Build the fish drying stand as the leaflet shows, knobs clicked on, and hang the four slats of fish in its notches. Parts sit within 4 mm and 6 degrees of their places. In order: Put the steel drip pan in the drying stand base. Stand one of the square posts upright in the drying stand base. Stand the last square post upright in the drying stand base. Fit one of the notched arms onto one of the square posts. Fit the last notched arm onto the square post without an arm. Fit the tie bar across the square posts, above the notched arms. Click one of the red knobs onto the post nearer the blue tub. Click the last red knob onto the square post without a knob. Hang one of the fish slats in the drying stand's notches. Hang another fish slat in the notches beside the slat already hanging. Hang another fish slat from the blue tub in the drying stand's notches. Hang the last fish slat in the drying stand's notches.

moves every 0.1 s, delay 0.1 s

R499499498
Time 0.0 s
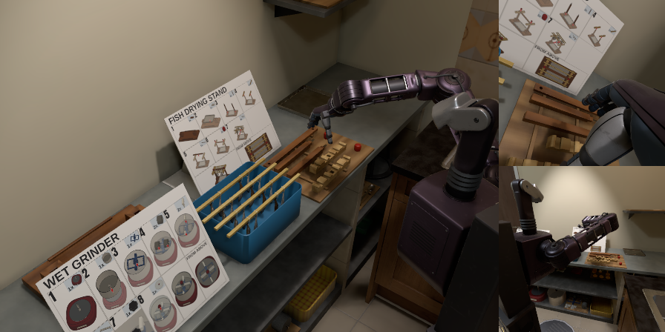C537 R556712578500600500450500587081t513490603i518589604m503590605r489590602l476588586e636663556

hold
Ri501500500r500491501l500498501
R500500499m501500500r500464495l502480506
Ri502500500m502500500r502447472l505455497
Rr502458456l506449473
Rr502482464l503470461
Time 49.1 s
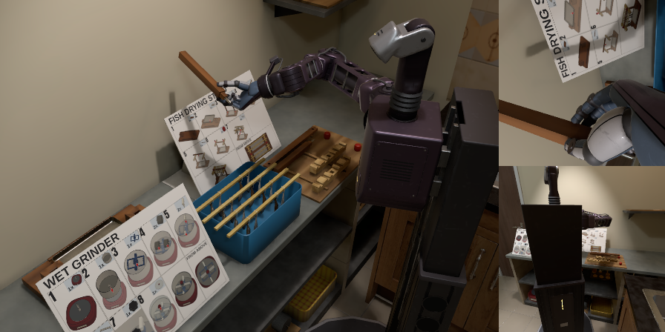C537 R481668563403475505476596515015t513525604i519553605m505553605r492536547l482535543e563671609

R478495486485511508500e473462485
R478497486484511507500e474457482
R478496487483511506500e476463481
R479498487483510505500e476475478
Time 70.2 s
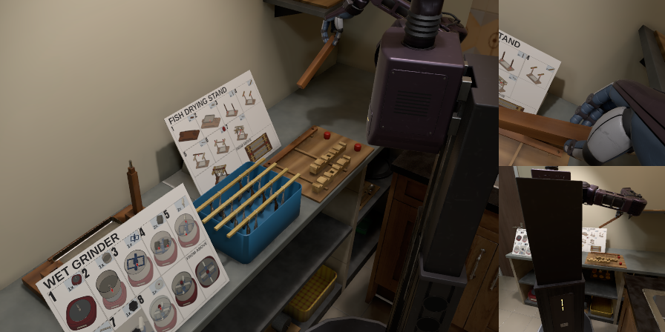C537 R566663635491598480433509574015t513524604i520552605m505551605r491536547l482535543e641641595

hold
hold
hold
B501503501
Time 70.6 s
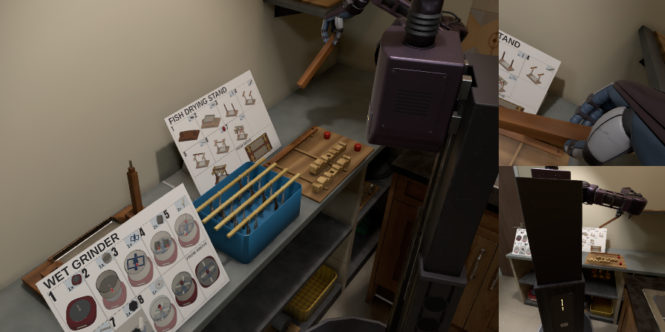C537 R566663635491598480433509574015t513524604i520552605m505551605r491536547l482535543e641641595

B505509504
B510518508
B514527513
B517534516
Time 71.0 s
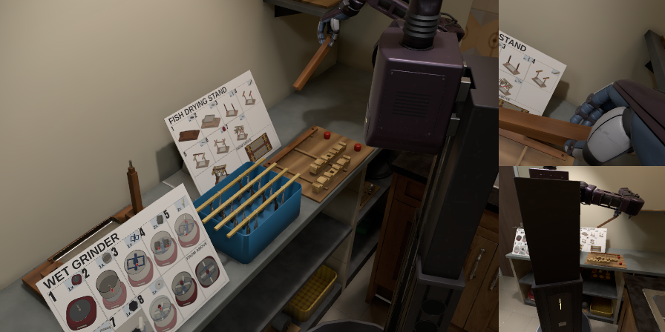C537 R559663629492597479431509572015t513524604i520552605m505551605r491536547l482535543e633641590

B521541519
B524548522
B527554525
B529558527
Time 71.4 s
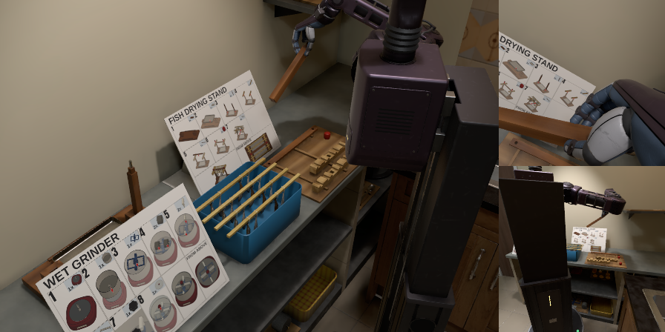C537 R536663609493598479427509567015t513524604i520552605m505551605r491536547l482535543e613641575

B531560528
B531561528
B531563529
B531563529
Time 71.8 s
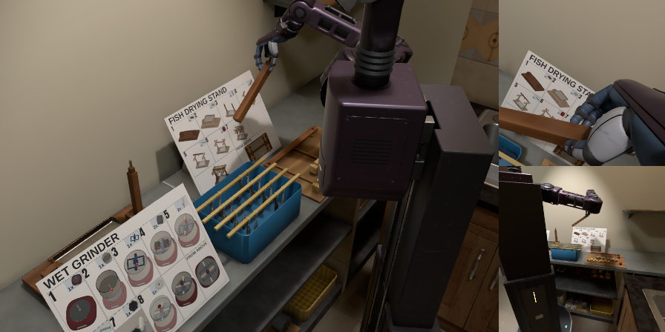C537 R507663580495598479421509561015t513524604i520552605m505551605r491536547l482535543e587641553

B530560528
B529557526
B526552524
B523547522
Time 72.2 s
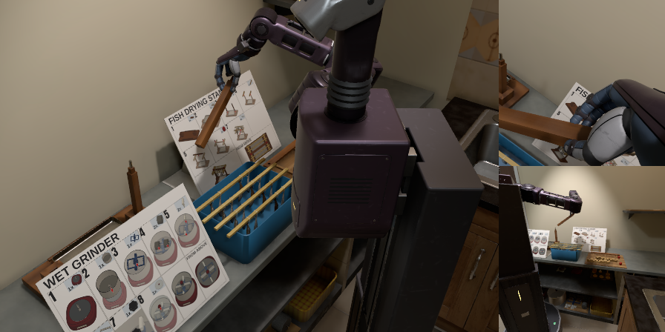C537 R482663551497598479417509555015t513524604i520552605m505551605r491536547l482535543e565641531

B521541519
B518534515
B513525512
B509518509
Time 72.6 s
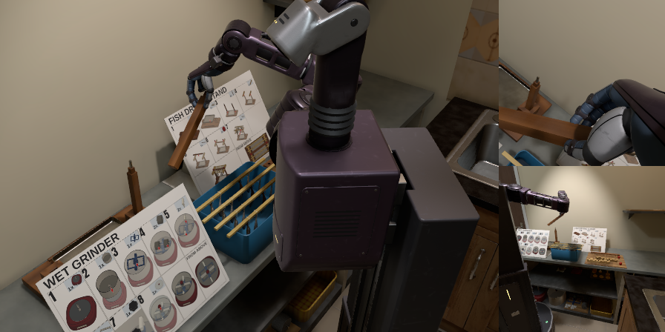C537 R470663534498598478414509551015t513524604i520552605m505551605r491536547l482535543e554641519

B505509504
B503504502
B506506504
R500499499 B513513508
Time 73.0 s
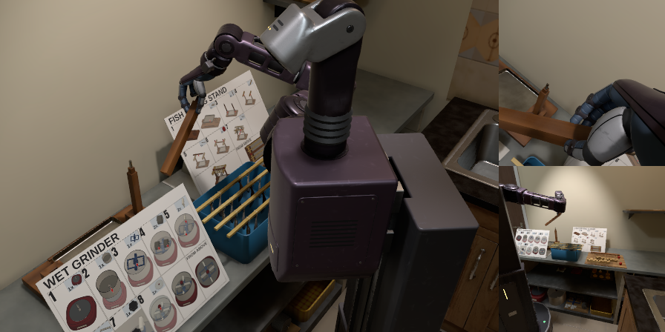C537 R466663529498597478414509549015t513524604i520552605m505551605r491536547l482535543e548641513

Ri498492498m500491496 B521520512
B527527516
B532533519
B537538522
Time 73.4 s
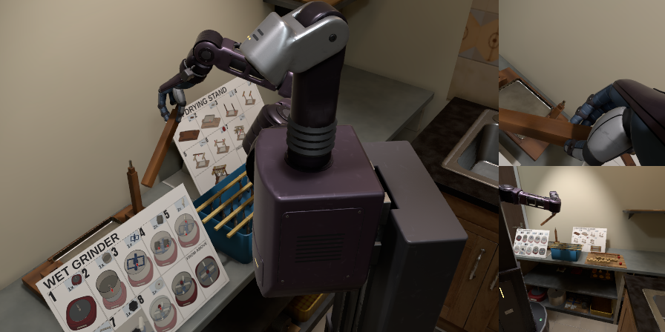C537 R453663516499598478412509546015t513524604i519552605m506551605r491536547l482535543e538641506

B541541525
B544545527
B546548528
B548550529
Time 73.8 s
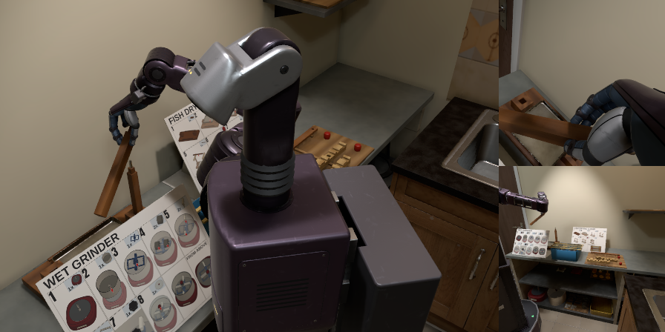C537 R425663486501598478408509538015t513524604i519552606m506551605r491536547l482535543e509641480

B549550530
B548550530
B547549529
B545546528
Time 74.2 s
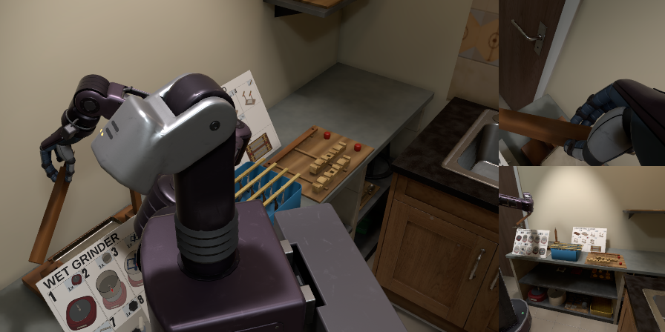C537 R402663456503598478405509531015t513524604i519552606m506551605r491536547l482535543e489641461

B542543526
B539540524
B534534520
B528529517
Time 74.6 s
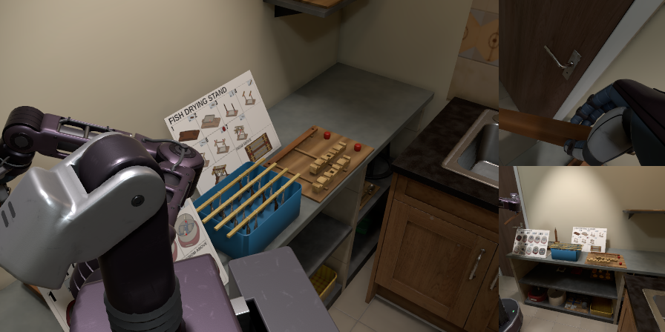C537 R380663422504598479403509523015t513524604i519552606m506551605r491536547l482535543e465641432

B522523514
B516516510
B510509506
hold
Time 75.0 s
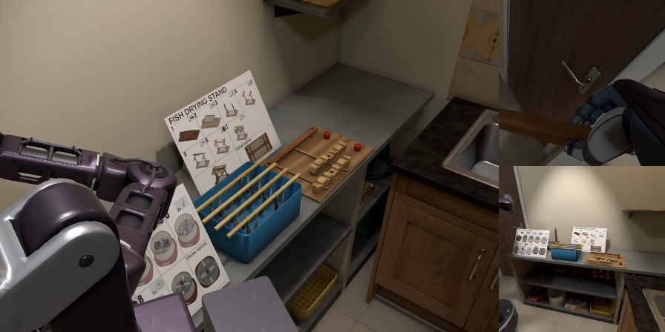C537 R373663409505598479403509520015t513524604i519552606m506551605r491536547l482535543e457641421

hold
hold
hold
hold
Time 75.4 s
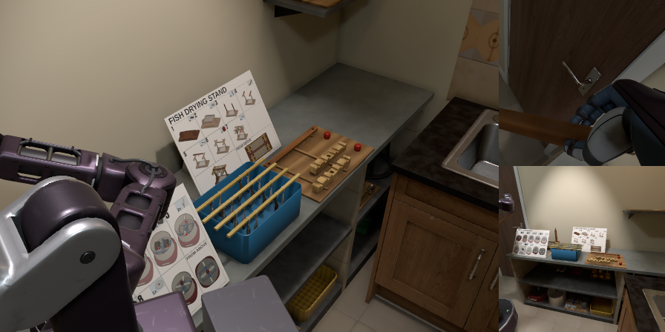C537 R373663411505598478402509520015t513524604i519552606m506551605r491536547l482535543e457641421

hold
hold
hold
hold
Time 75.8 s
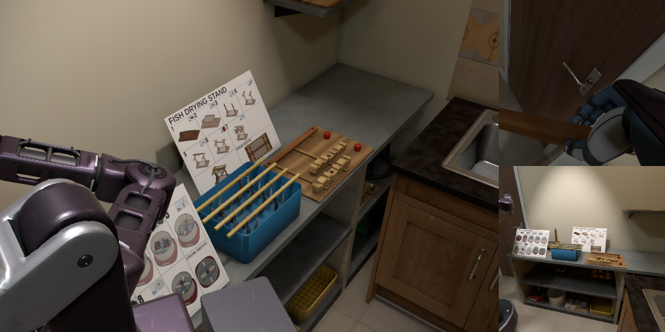C537 R373663410505598479402509520015t513524604i519552606m506551605r491536547l482535543e457641421

hold
hold
R500504506504501499500
R501509515508503497500
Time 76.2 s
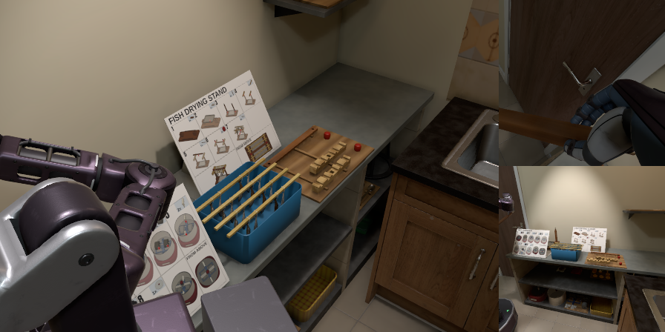C537 R373663410505598479403509520015t513524604i519552606m506551605r491536547l482535543e457641421

R502515526512505496500
R503518532515506495500
R503521535517506494500
R503521536518506494500
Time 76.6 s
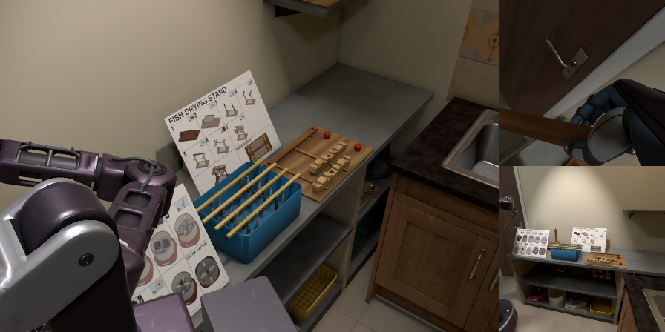C537 R375671424511599498405511530015t513524604i519552606m506551605r491536547l482535543e457639421

R503521536518506494500e496506499
R503521536518506494500e494511498
R502521535517506494500e493514497
R502522536518506494500e492510498
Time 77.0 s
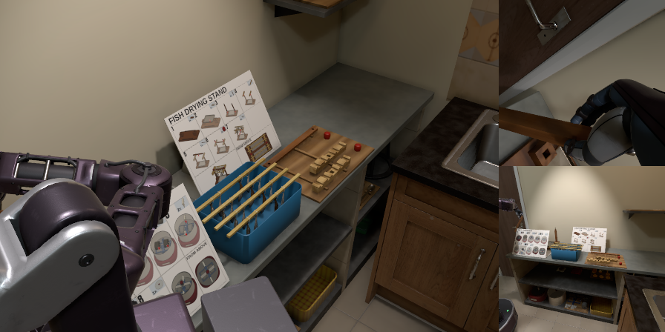C537 R376678438519596518409511539015t513524604i519552606m506551605r491536547l482535543e456641421

R503522536518506495500e491511497
R503522536518506495500e490511497
R502522536517506495500e488513496
R502522535517506494500e485511497
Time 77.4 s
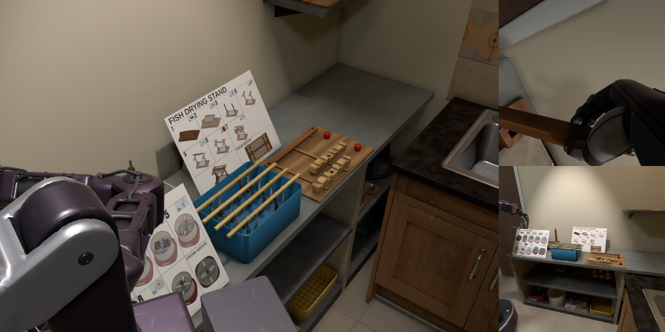C537 R378688456530586541414506550015t513524604i519552606m506551605r491536547l482535543e452647420

R502522535518507494500e482506498
R502522534517506495500e481501499
R501522525513504497500
R501521514507502498500
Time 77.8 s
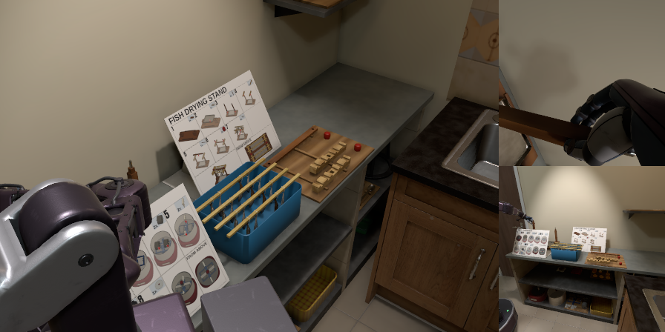C537 R379697470540573556418501558015t513524604i519552606m506551605r491536547l482535543e445649419

R500513505503501499500
hold
hold
hold
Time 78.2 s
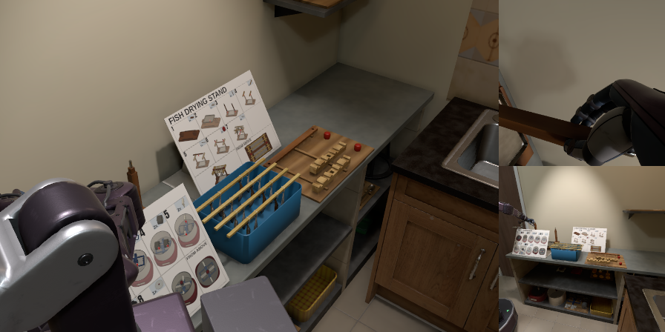C537 R379701472541571557419500558015t513524604i519552606m506551605r491536547l482535543e443649418

hold
R501503500500499500500
R502507501500498500500
R502509500t501517494i500493497m499490495
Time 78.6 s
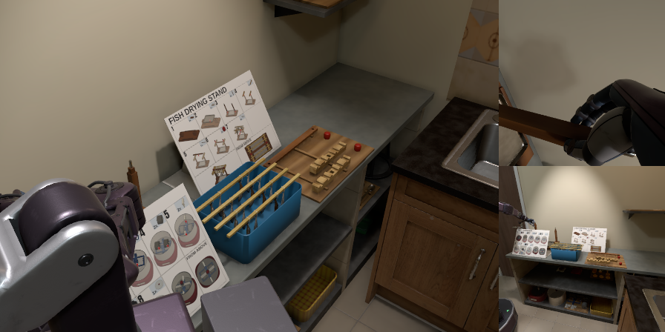C537 R379702472540571557418500557015t513524604i519552606m506551605r491536547l482535543e444650418

R501509499
R500508498
R499507497
R500507497500500500500
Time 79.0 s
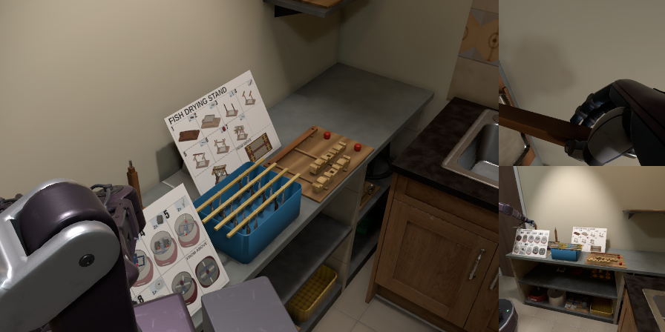C537 R379705472540571558418500557015t511524604i520552605m505551605r491536547l482535543e443651418

hold
hold
Rt506518495i499494499m499491496
hold
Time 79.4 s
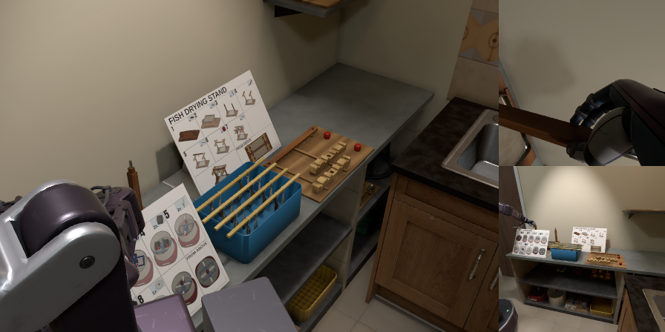C537 R379706472540571558418500557015t510524604i520551605m505551604r491536547l482535543e443651418

R500501499500500500500
R500498498501500499500
R499495498502501498500
R499494498503502497500
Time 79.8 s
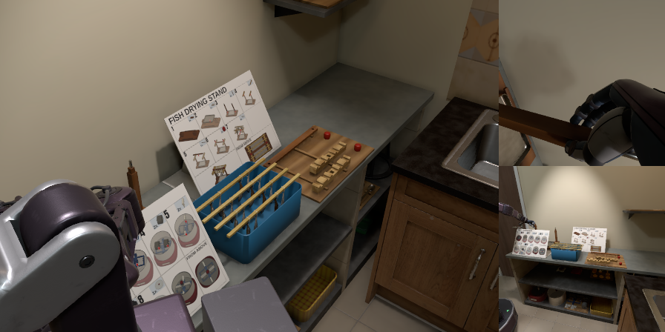C537 R379705472540570559418500557015t512524604i520552606m504551605r491536547l482535543e443651418

R498494497
R499496497502501499500i498491497
hold
hold
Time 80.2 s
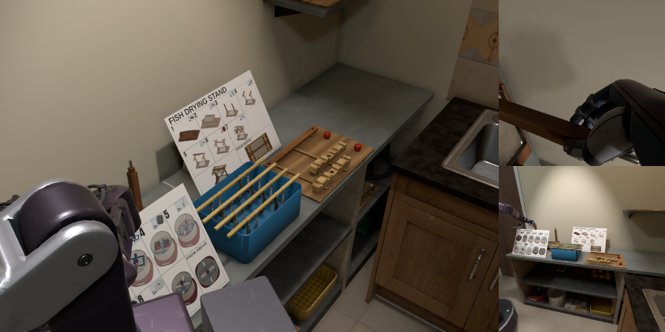C537 R378704472543567560419500558015t513524604i520553606m504551604r491536547l482535543e441651418

hold
R500499498498498498500
R500499498497496496500
R500499498496496496500
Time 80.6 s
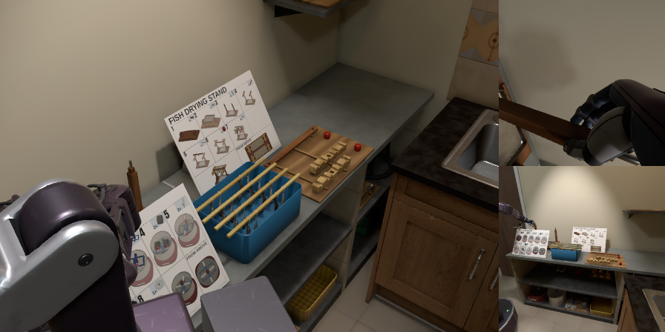C537 R378704472544567560417504556015t513524604i520553606m504551604r491536547l482535543e441650418

R500499498496496496500
hold
hold
hold
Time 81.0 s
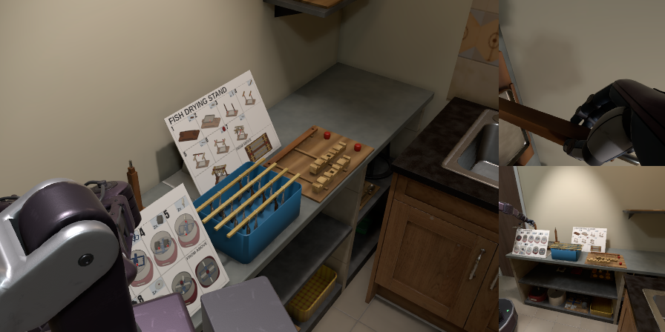C537 R378704471544568559416509553015t513524604i520553606m504551604r491536547l482535543e441649418

R500501498t501518494i499491497m500492497
R501503498
hold
hold
hold
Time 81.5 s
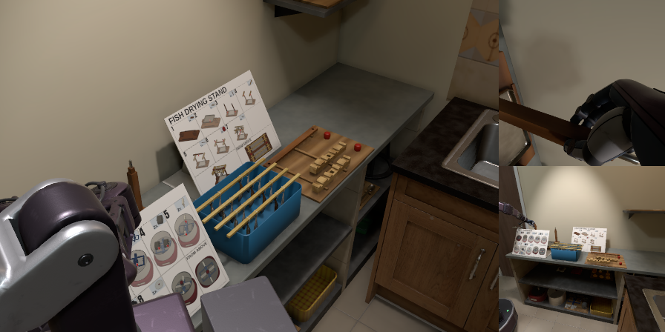C537 R379705471544568559416509553015t513524604i520553606m505551605r491536547l482535543e441649418

hold
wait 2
R501499498
hold
hold
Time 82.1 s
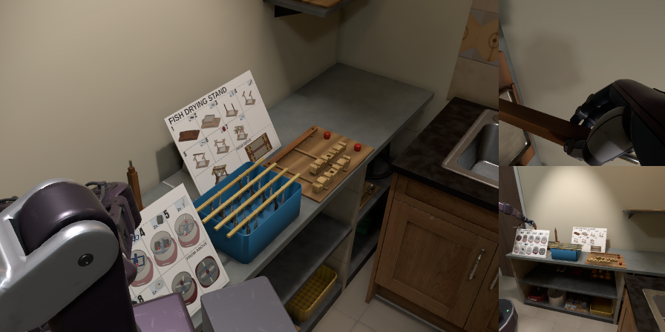C537 R379705471544568559416508553015t513524604i520553606m505551605r491536547l482535543e441649418

hold
R499499500
R498498502
R498498502
R499499502
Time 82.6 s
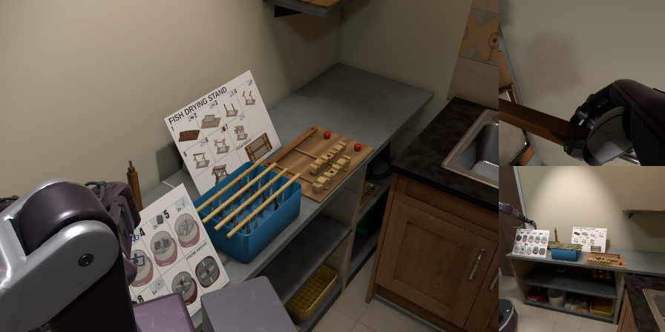C537 R378705472544568559416508553015t513524604i520553606m505551605r491536547l482535543e441649418

hold
Rt500517494
hold
hold
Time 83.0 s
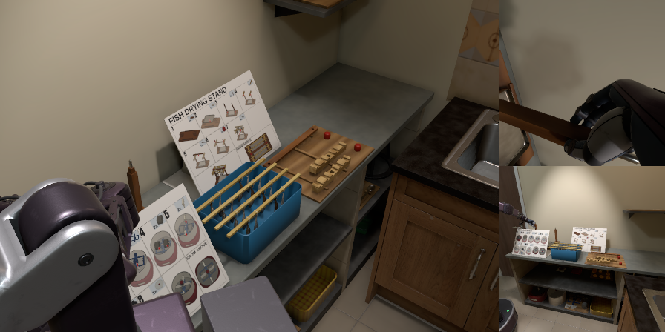C537 R378705473544568559416508553015t512524604i520552606m505551605r491536547l482535543e440649418

R500501498
R500504498
R500506499
R500505499
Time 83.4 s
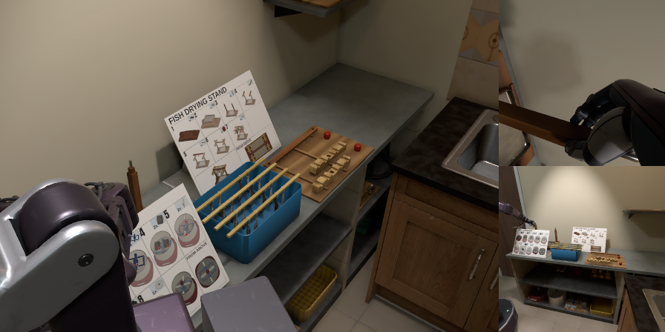C537 R378706473544568559416508553015t511524604i520552605m505551605r491536547l482535543e440650418

R500505499t504518494
Re497498500
hold
hold
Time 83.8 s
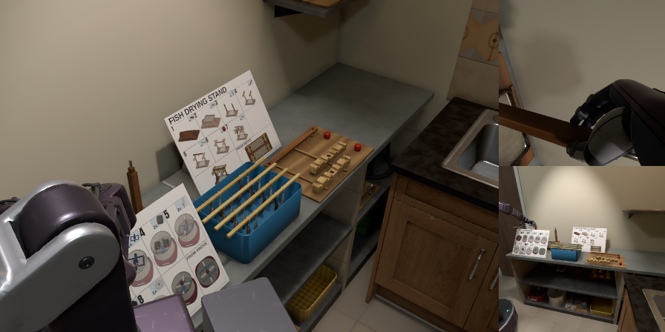C537 R377706472544568559416508553015t510524604i520552605m505551605r491536547l482535543e439649418

Rt506517495m500491496
R502501499
R502499499
R502497499
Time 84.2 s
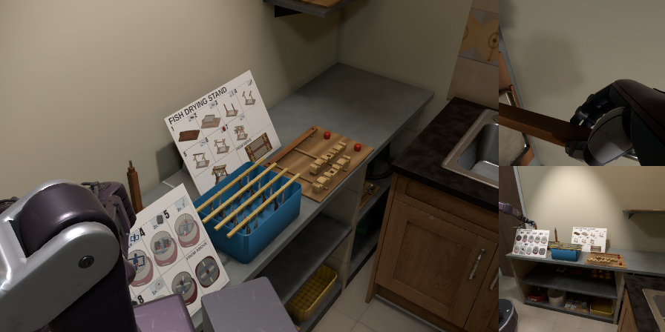C537 R377706472544568559416508553015t511524604i520552605m505551605r491536547l482535543e439649418

R502495499
R501495498
hold
hold
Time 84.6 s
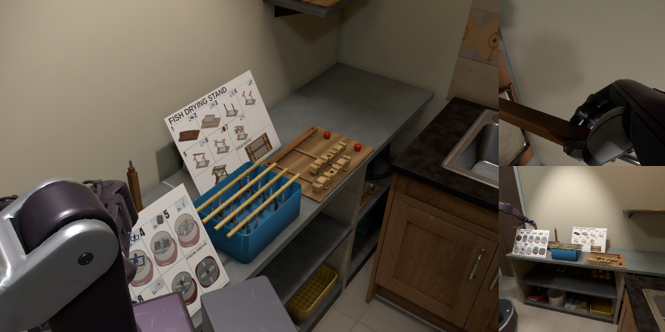C537 R378705473544568559416508553015t513524604i520552605m505551605r491536547l482535543e440649418

hold
R501500499
R502500500
R503500500
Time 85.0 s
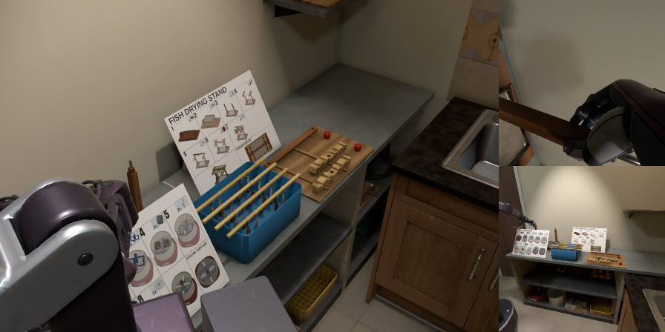C537 R378705473544568559416508553015t513524604i520552605m505550605r491536547l482535543e440649418

hold
hold
R501499498
hold
hold
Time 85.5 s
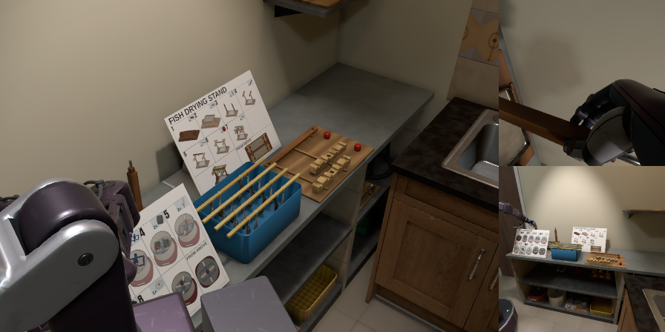C537 R379705473544568559416508553015t513524604i520552605m505550605r491536547l482535543e441649418

R500499499
Rt501518494m500493496
R500500498
R500501498
R500501498
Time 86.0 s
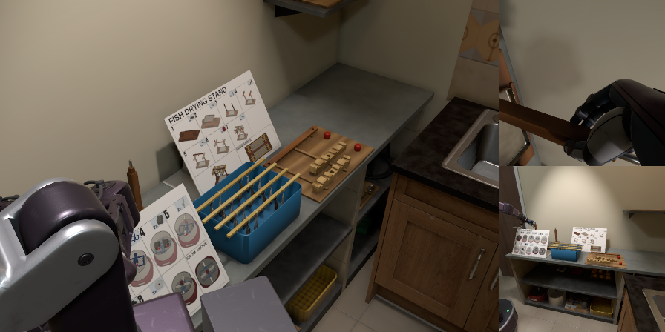C537 R379705473544568559416508553015t512524604i520552605m505551604r491536547l482535543e441649418

R500501498
R500501498
hold
R500501499
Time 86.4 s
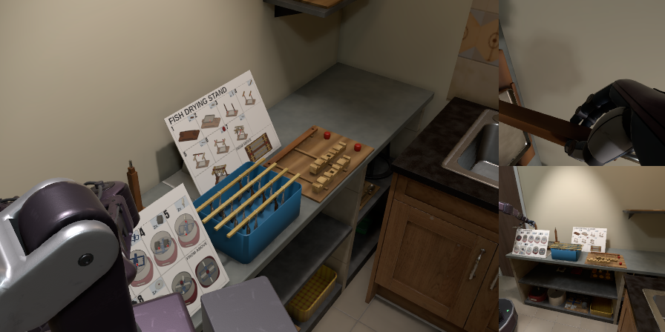C537 R379706473544568559416508553015t512524604i520552605m506551604r491536547l482535543e440649418

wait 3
R500501499t504518495m499492497
R499501499
R498501500
R498501500
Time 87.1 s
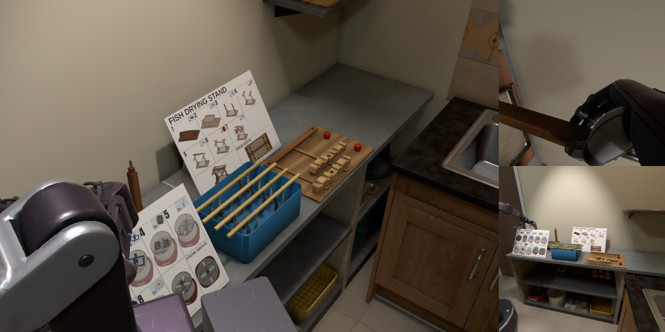C537 R378706473544568559416508553015t512524604i520552605m505551605r491536547l482535543e439649418

R498501500
R498501500
hold
hold
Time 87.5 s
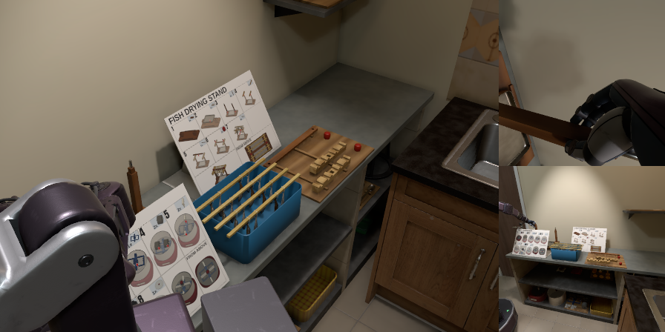C537 R377706473544568559416508553015t511524604i520552605m505551605r491536547l482535543e438649418

hold
hold
R500500498
Rt505518494
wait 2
R500499498
hold
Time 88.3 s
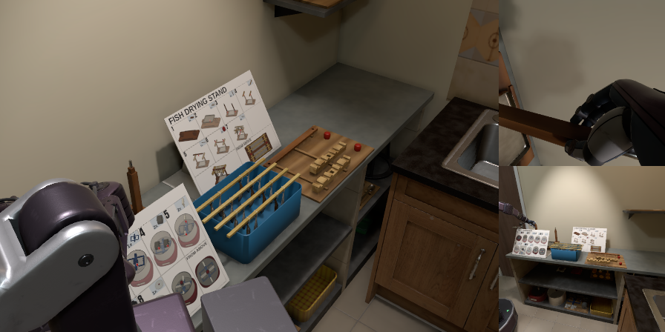C537 R377706473544568559416508553015t512524604i520552605m505552605r491536547l482535543e438649418

hold
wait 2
R500499499
R500498499
hold
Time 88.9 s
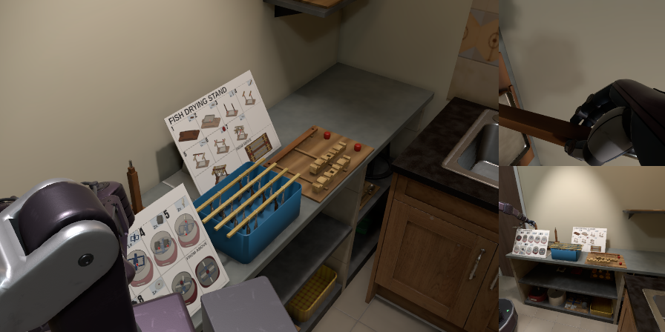C537 R377706473544568559416509553015t512524604i520552605m505552605r491536547l482535543e438649418

hold
hold
R501500499
R501501499
R501502499
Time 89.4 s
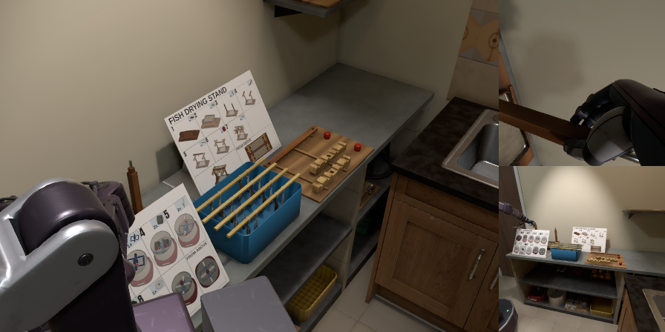C537 R377706473544568559416509553015t513524604i520553606m505551605r491536547l482535543e438649418

R500502499
R500502499t503517494i498490496
R500502499
hold
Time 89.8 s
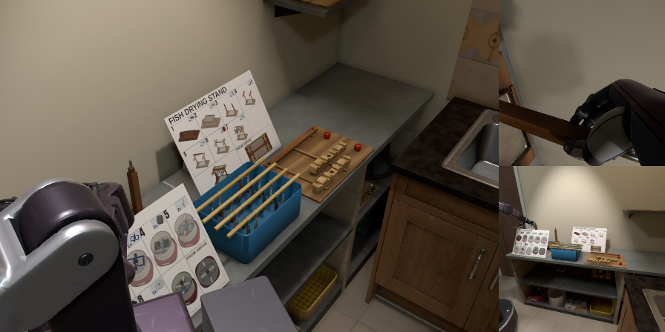C537 R377707473544568559416509553015t513524604i519552605m505551605r491536547l482535543e438650418

hold
hold
R502501496
R504503494
R505506494
